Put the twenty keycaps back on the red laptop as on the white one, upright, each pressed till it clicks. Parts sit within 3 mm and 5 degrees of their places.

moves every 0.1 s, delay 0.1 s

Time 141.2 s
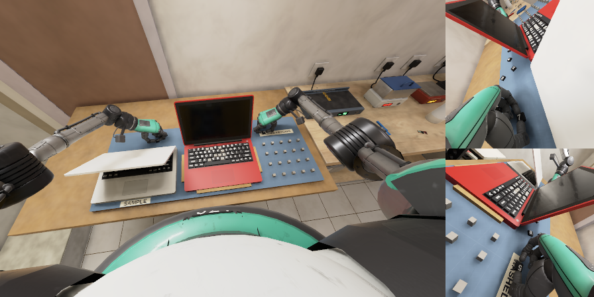C557 R550650369500600500401500489012t518527607i518564608m506544565r490541558l478541553e575572299 L424651358500600500406500466005t518469606i518440607m507456573r490460564l479461558e401564279 E493558

R501492499502511500500m500500505 L501500500m500500497r500500497l500500497
R501493499503517501500i500499500m500500504e528509476 Lm500500497
R501492499505521500500r500500502e532508472 L501500500m500500497r500500497
R501492499506522500500r500500502l500500501 L501496500m500500497l500499498
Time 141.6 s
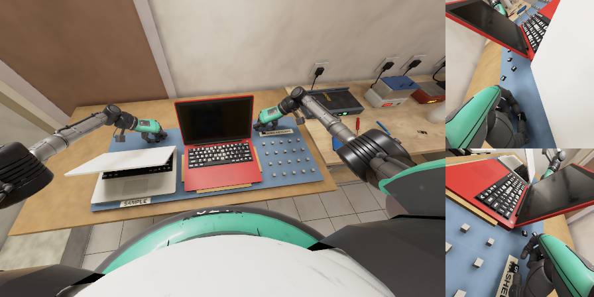C557 R550647369501600502400501499015t517526607i517568608m506544572r490540564l479539558e584575292 L424651358500600500406500466005t518468606i519440608m507456569r490460561l479461555e401564279 E493558

R500492499506522500500 L501492500500498500500
R501494499505523499500 L504488502500492500500m500500497r500499499
R501496499505523498500 L509487503500483500500
R500497498505522498500 L515487505500475500500r499499499l500499499e479486487
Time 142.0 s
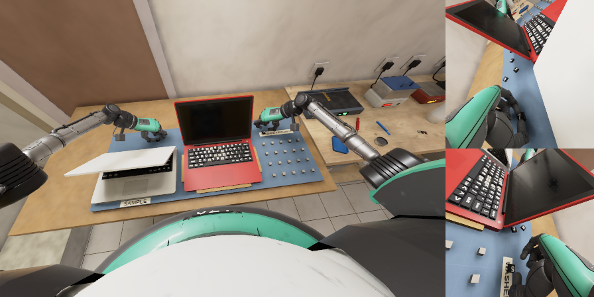C557 R551643369504599509406501534014t517526607i517568608m506544574r490540566l479539559e594577281 L425649358500600500407500462004t518468606i519440608m507456566r490460559l479460553e398563278 E493558

R500498498505522498500 L519487506500469500500
R500499499504520498500 L519491506500469500500
R500500499504518498500 L518495506501471500500m500499500r500498499
R500500499503517498500 L517499505501473499500
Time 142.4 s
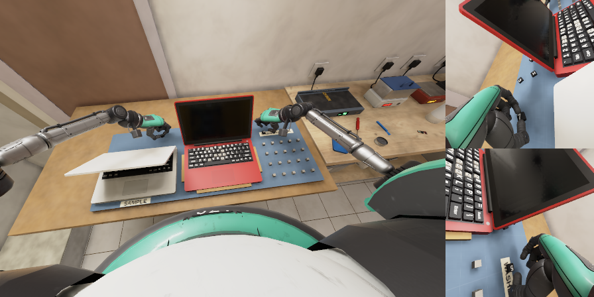C557 R551642369511598514420500560014t517526607i517568608m506544574r490540566l479539559e599578275 L432644360499600499428499431004t518468606i519440608m507456564r490459558l478459552e391557274 E493558

R500500499503517497500 L518501505500474499500e502498503
R500500500503517497500 L517503504500474499500e505511499
R499502499503518497500 L516507504500473500500e509522497
R500503499503520496500 L516511503501472501500
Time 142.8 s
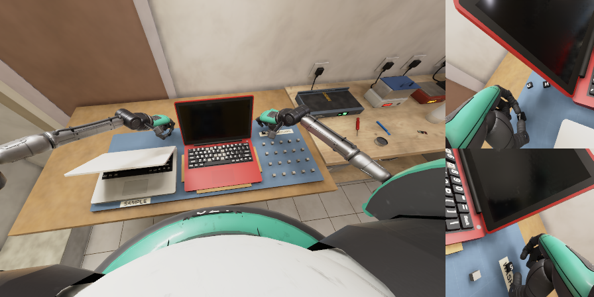C557 R551643368517598514434500575014t517526607i517568608m506544574r490540566l479539559e598581271 L438644362500600499453499412005t518467606i519440608m507455564r490457557l478459552e392556275 E493558

R500505499502521495500 L512513502501478501500
R500506499502521495500 L506512502
R500506500502518496500 L500511501
R500505499501515496500 L499509500
